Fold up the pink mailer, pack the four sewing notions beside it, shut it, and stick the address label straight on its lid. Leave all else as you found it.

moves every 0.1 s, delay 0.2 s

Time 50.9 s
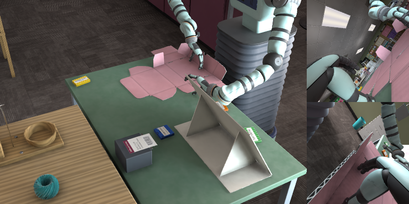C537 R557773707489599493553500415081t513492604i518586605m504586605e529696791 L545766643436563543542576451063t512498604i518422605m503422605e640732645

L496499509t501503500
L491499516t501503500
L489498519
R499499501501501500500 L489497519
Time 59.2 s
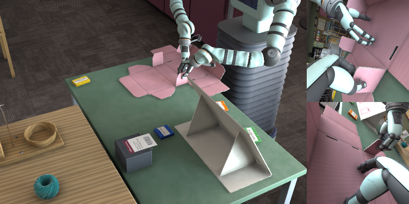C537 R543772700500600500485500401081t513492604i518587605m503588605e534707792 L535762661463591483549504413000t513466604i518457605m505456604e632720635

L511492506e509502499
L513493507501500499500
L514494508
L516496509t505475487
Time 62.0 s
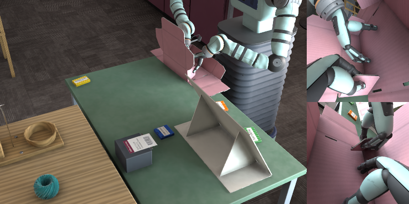C537 R543772700499600500485500401081t513492604i518586605m503588606e534707792 L550764676477592469587505450000t511466604i517457605m503455605e646738652

R501449512501499499500t500509500i500496500m501492499
R498459524497499500500t500504500i500496500m500495500
R493473537493499500500t500503500m500495500
R488487546490498500500t500500499i500500499m500500499
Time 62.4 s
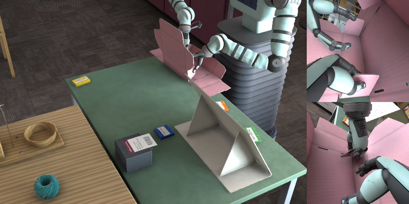C537 R542752705500600501485501401056t513506605i518574605m503576605e529696796 L550763676477592469587505450000t511466604i517457605m503455605e646738652

R486497551488498501500t500506500i500497500m500498500
R485501552487498501500t500501500i500499500m500498500
R485502552487498501500m500497500
R486502552487497501500t500498500
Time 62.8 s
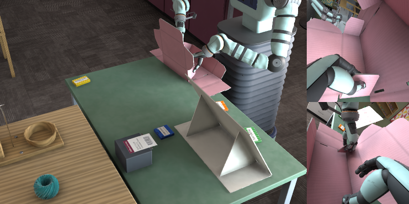C537 R537748724499599485487485402050t513509604i518571605m503573605e532690821 L550763677477592469587505450000t511466604i517457605m503455605e646738652

R487503551487497501500m500499500
R484503550487499502500e507452514
R483503551486500502500e506463508
R486509550485498501500e508487509
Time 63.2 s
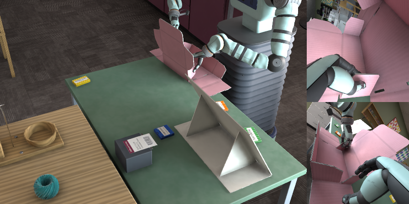C537 R530749746498594466490466406049t513508604i518570605m503571605e541678841 L550763677477592469587505450000t511466604i517457605m503455605e646738652

R489519547483497501500e505511506
R492530542481497502500
R494538536479497502500
R496544529480498502500
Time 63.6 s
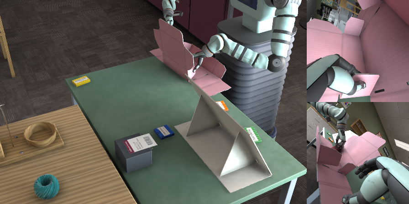C537 R523757768497580441494441420050t513508604i518570605m503571605e544675845 L550763677477592469587505450000t511466604i517457605m503455605e646738652

R497548521482499502500
R498550508485500502500
R501547496490501501500
R507528485495501501500
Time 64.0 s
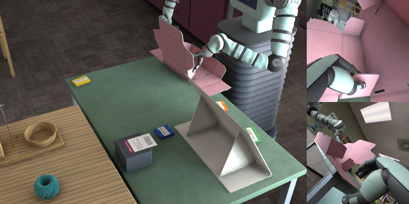C537 R521775777499563422498422437050t513508604i518570605m503571605e545695840 L550763677477592469587505450000t511466604i517457605m503455605e646738652

R511508477
R512499475
R511495477501500500500t500497500i500503500m500503500e494494497
R507484486500496500500
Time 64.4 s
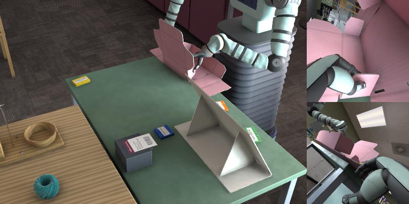C537 R524785770498557418498418443049t513508604i518570605m503570605e548713831 L550763677477592469587505450000t511466604i517457605m503455605e646738652

R501472494500492500500m500503500
R500468496502488500500t500494500i500506500m500508500
R501468495504485501500t500498500i500502500m500505500
R501470493505484501500t500493500i500507500m500510500
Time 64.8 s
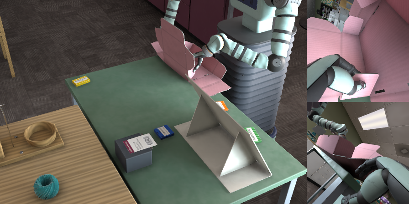C537 R526777765504558418503418442055t513505605i518573605m503573605e544707831 L550763677477592469587505450000t512466604i517457605m503456605e646738652

R502472490505484501500t500497500i500503500m500506500
R502474488505483501500t500492500i500507500m501511499
R503476487505483501500t500497500i500503500m501507499
R506476483503484501500t500495499i500505500m500509498
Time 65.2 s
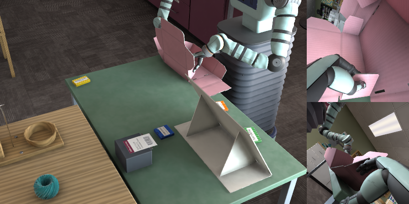C537 R527764761524565428520424438071t513498605i518580605m503583605e537692830 L550763677477592469587505450000t512466604i517457605m503456605e646738652

R508477478501485501500t500497500m500507499
R511481476501490501500m500505499e490488485
R514485476502495501500m500502500e493488490
R515486476502497501500e494490491
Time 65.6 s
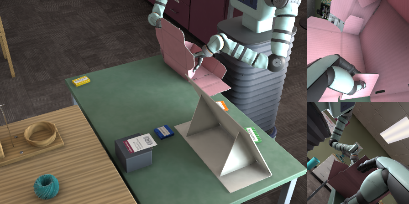C537 R530756754536567435533426441081t512494604i518585605m504590604e534686826 L550763677477592469587505450000t512466604i517457605m503456605e646738652

R514487477502498501500t500499500i500501500 L501501500500499500500
R514492478502499501500m499501500 L502503500501495500500
R514497478503499502500i500501500 L503505501501492499500
R515500478504499502500m499500501 L503506501500494499500t510475487m501508496
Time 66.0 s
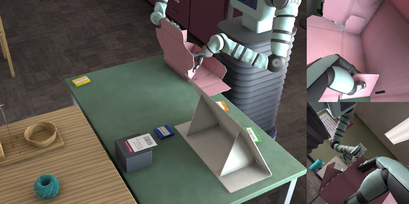C537 R536751744537570439537429440081t512492604i518586605m504590605e531681822 L550763677478592469587505452000t512466604i517457605m503455605e646738652

R514500480504500502500m500499501 L504507501
R509499487
Rm500499500
Rm500501500
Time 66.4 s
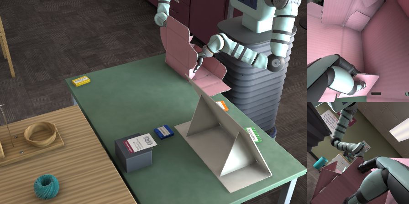C537 R541751735536574443539433437081t512492604i518587605m503588605e529680818 L551765678480592467590504458000t512466604i517457605m503456604e647740656

hold
R501500499501502500500t500503501i500498501m500498500
R506499500503509498500t500505501m500499500
R512499502504517495500t500512502i500494501m499496500
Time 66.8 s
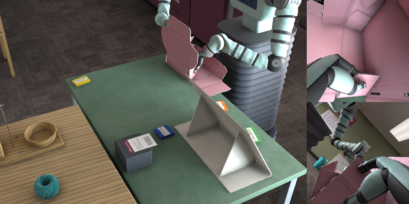C537 R541751735535574443538433436081t512493604i518586605m504588605e529680818 L551765678480592467590504458000t512466604i517457605m503456604e647740656

R515499502504521493500t501519502i499489502m500493500
R515499502504522493500t501519501i499488502m500492501
R515499503505522494500t500491498i500503499m500499500
R515499503505521494500t500482498i501510498m500505500e522517530
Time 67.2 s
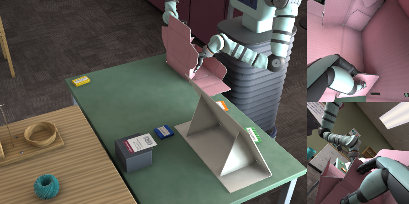C537 R546751736526574439515434426061t513507606i517579607m504582605e533682827 L551765678480592467590504458000t512466604i517457605m503456604e647740656

R514500502501521494500t500479497i501516496m500510500e526526528
R513502500498521494500i501513496
R512504499494521495500i501508497
R511506499491521497500t500499499m500501499
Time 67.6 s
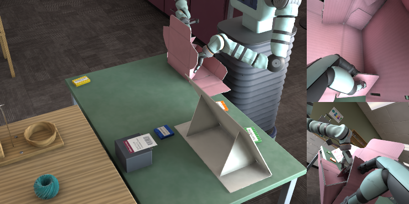C537 R552752737512575434480437425081t513491604i517591604m503589606e546693843 L551765678480592467590504458000t512466604i517457605m503456604e647740656

R509507498490521498500i501501499
R508506496490521500500i501499501m500499500
R507504494491521503500i501496501
R506503493493520505500t500502501i500492503m500497500
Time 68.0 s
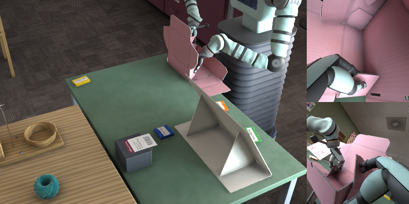C537 R555754736493564423457429445081t513490603i518596601m503589605e560710847 L551765678480592467590504458000t512466604i517457605m503456604e647740656

R503502494495514506500i500490504
R500500495496506505500t500505501i500489504
R499499496497502504500t500506501i499491503
R498499496499502503500t500512502i499488503m500497501
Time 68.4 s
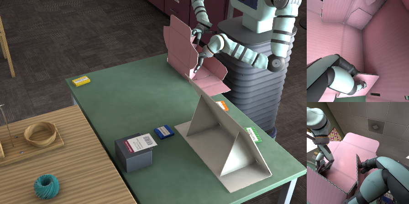C537 R556755734474556422452422460081t513492604i518591603m503587605e569720845 L552765678480592467590504458000t512466604i517457605m503456604e647740656

R498498496499502502500t500522502i499482503m500493501
R499498496498502503500t501531500i500477503m500490501
R500498495497502504500t501525499
R500498495497503504500t500513498i500487500m500495500
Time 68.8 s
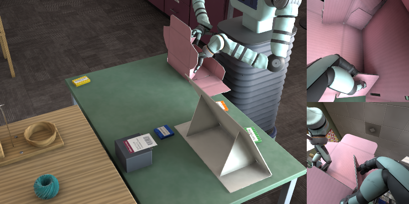C537 R555754733469552421455418464056t513510606i517577607m503580606e571724844 L551765678480592467590504458000t512466604i517457605m503456604e647740656

R499499496497503504500t500511496i500483496m500487498
R499499496497503505500t499505498i501490498m500490499
R499500495497503506500t499499499i501495498m500495499
R500500495496504507500t499494500i501500499m500498500
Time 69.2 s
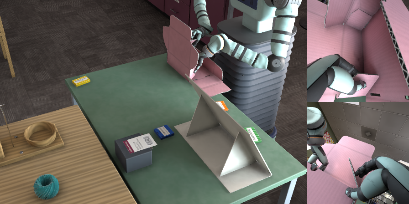C537 R554753731462546420458414470030t514523604i517564606m504568605e574727842 L551765678480592467590504458000t512466604i517457605m503456604e647740656

R500500495495504508500t499485501i501508500m500504500 L501502500
R500500495495505507500t499482501i501509500m500505500
R500499495497503505500t499484500i501508500
R500499498t499489499i501505500
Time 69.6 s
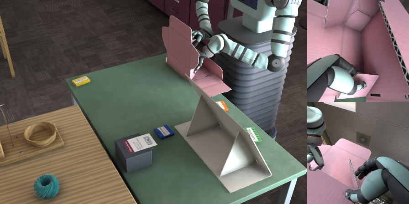C537 R554753730454537420465409478041t514515604i517568605m504569605e577730839 L551765677480592467591504458000t512466604i517457605m503456604e647740656

Rt500498500
Rt500502500
hold
R500499499501499500500t500504500m500499500
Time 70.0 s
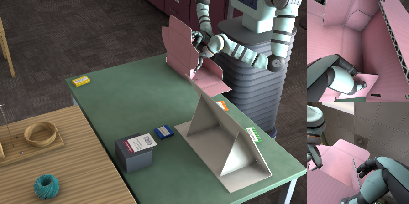C537 R553753730451534420467408480057t513504604i518575605m503572605e578732837 L551765677480592467591504458000t512466604i517457605m503456604e647740656

R500499497506494499500t500504500i500497500
R499500496511487498500t500507500i500494500m500498500 L501502500
R496501495513484498500 L499502499501499500500
R493501493513483498500t500507500i500493500m500496500 L498502498
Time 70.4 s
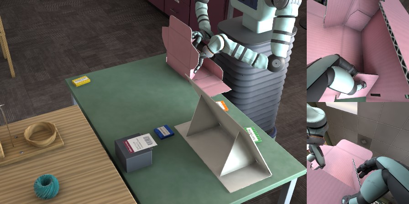C537 R554754729460542419469410469052t513508604i517574605m503571605e573728839 L551765677480592467591504458000t512466604i517457605m503456604e647740656

R493501492513484497500t500506500e465473498 L497502498501499499500
R493502492515487496500t500506500i500494500m500496500e470475497 L497502497500498499500
R492502493517494494500t499506500i500495500m500497500e480483497 L498502497t507475487m501505498
R493502494517500493500t499505500i500495500m500496500e483487495 L498502497501499500500
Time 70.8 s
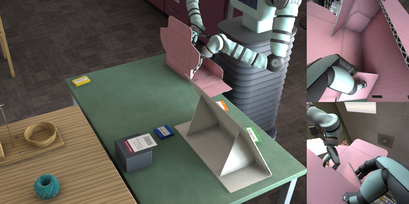C537 R551756726480560422474420445042t514513604i517568605m503567605e559717839 L550765677481592467591504460000t514466604i517457605m503457604e646740656

R495501495513506494500t499505500i500496500m500496500 L497502497501499500500
R495501497509510495500i500497500 L497502497500498500500i499519490m500506497
R495502499505515497500 L497502497
R494502499502518499500 L497502496500499500500
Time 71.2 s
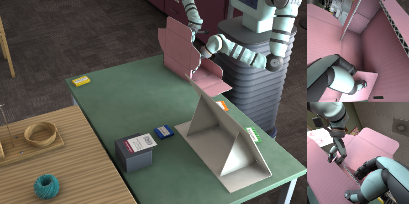C537 R549757725482574435465434434035t513518604i517564605m504566605e554714837 L549765676481592467592505461000t514466604i517456605m504457604e645740656

R494502500501520500500t500500499 L497502496
R493502500501520500500t500497500i500501500m500497500 L496503496500499500500t504475487m500504497
R493502499500520499500t499495500 L496503495500498500500
R494501499500520499500t499497501i501500501m500496500 L497502496
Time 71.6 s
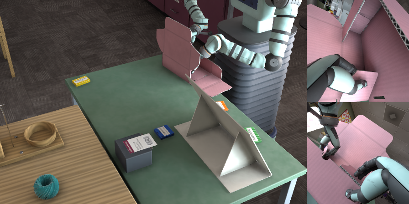C537 R546757725467576444448436443033t513519604i517563605m504567605e556719834 L548765676482592466593505463000t515466604i518456605m503457604e644740657

R496501499503515497500t499498500 L498502497
R499502500504510495500t500503500i500499500m499498499 Lt504476488m501504499
R499501500502506496500t500508499i500496499m499497499
Rm499496499
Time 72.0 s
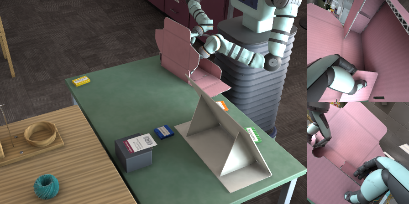C537 R543757725458579455434439455038t513514604i518564606m504567606e562728828 L546765675482592466593505464000t515466604i518456606m503457603e643740657

hold
Lt503476488m500505497
hold
Rt500504500i499498500
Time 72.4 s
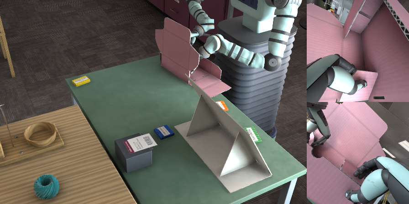C537 R543757725458580457432441457035t513518604i518563605m504568605e562729827 L546765675482592466593505464000t515466604i518456606m503457604e643740657

Rt500502500m499497500 Lt502482492i498515493m500503499
R499502500i500499500 L500501498t501494498i499505498m500501500
Rt500501500 L500500498t500501500i499500500m500499500
R498502500t501500500i500500499 Lt500501500i498499500m500499500
Rt500499500m500497500 L501500498500501499500t500502500i500498500m500498500
L507499497500507499500t500502500i500498500m500497500
